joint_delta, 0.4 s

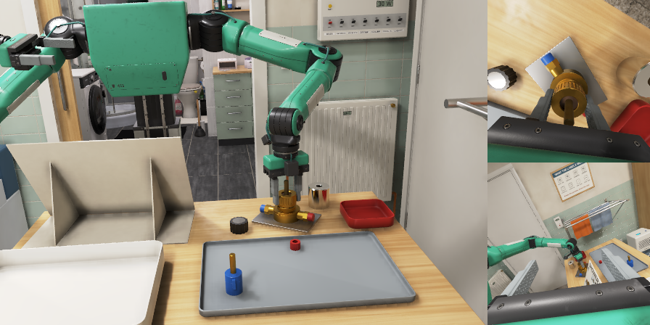R joints 41 39 -19 112 -66 60 -24, 559 -124 473, 13 99 -7, 96 -14 -23, 110. L joints 60 59 -79 91 -107 75 -133, 582 406 66, 1 0 -100, -23 97 0, 52. Torso joints 771. Base. Camera 1676 221 551, -94 6 -32, 8 100 -4

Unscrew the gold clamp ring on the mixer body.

L483499524501495510984490 B500500500
